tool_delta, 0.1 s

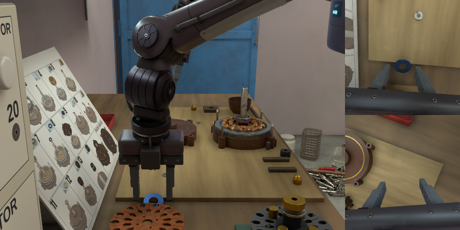R -14 250 1166, -24 96 -11, -42 0 91, 68. L -37 344 630, 0 99 14, 100 0 -1, 50. Base. Camera 1214, 0 29 96, 100 0 0

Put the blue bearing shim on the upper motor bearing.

R500500500500500500500 L498500512500500500500 B500500500
